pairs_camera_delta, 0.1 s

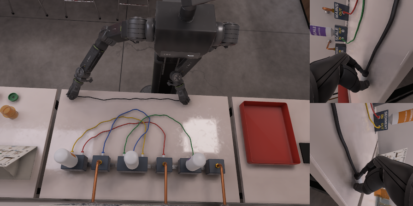R -555 -46 1478, -66 29 69, -1 92 -40, 11, tips 12 23 105, 12 56 106, 5 37 62, -8 34 55, -17 33 50. L 215 -13 1513, 57 36 74, 6 -92 40, 12, tips 12 -22 104, 12 -57 106, 5 -37 62, -8 -34 55, -18 -33 50. Base. Camera 1381, 6 -39 -92

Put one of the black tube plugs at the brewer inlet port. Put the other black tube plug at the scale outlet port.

R: position x=+0 y=-1 z=-2 grip=-8 thumb thumb_x=+1 thumb_y=+6 thumb_z=+0 index index_x=+1 index_y=-7 index_z=+0 middle middle_x=+0 middle_y=+0 middle_z=+0 ring ring_x=+0 ring_y=+0 ring_z=-1 little little_x=+0 little_y=+0 little_z=+0 | L: position x=+0 y=-2 z=-1 grip=-6 thumb thumb_x=+0 thumb_y=-4 thumb_z=+0 index index_x=+1 index_y=+6 index_z=+0 middle middle_x=+0 middle_y=+0 middle_z=-1 ring ring_x=+0 ring_y=+0 ring_z=-1 little little_x=+1 little_y=+0 little_z=+0 | base forward=+0 left=+0 turn_left=+0.0
